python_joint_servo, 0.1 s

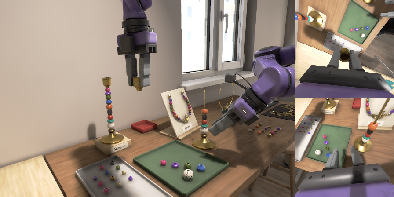R joints 80 13 78 121 -115 -109 -46, 414 71 106, 69 16 -71, 23 -97 1, 38. L joints 148 21 18 87 -6 -82 137, 551 263 268, 0 0 -100, -99 -12 0, 30. Torso joints 760. Base. Camera 192 621 332, 66 -72 -22, -74 -67 -5
right.servo_j([1.398, 0.230, 1.370, 2.106, -2.008, -1.907, -0.802])
right.gripper.move(0.038)
left.servo_j([2.585, 0.374, 0.322, 1.515, -0.110, -1.423, 2.394])
left.gripper.move(0.030)
torso.move(0.760)
base.move(0.000, 0.000, 0.000)

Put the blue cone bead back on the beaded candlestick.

right.servo_j([1.365, 0.089, 1.357, 1.932, -2.104, -1.736, -0.964])
left.servo_j([2.585, 0.374, 0.322, 1.516, -0.111, -1.422, 2.394])
left.gripper.move(0.000)
